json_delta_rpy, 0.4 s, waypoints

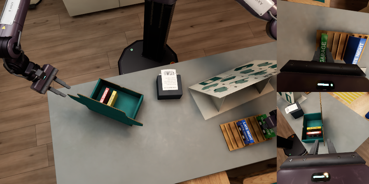R 614 -180 231, 0 67 -74, 100 0 0, 28. L 380 720 67, 7 6 -100, 60 -80 0, 17. Base. Camera 772 216 1075, -30 -12 -95, -37 93 0

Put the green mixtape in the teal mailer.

{"right": {"position": {"x": -0.3, "y": -0.1, "z": 0.2}}, "left": {"position": {"x": 5.5, "y": -6.6, "z": 76.4}, "grip": 0.08}, "base": {"forward": 0.1, "left": -0.2, "turn_left": 0.0}}
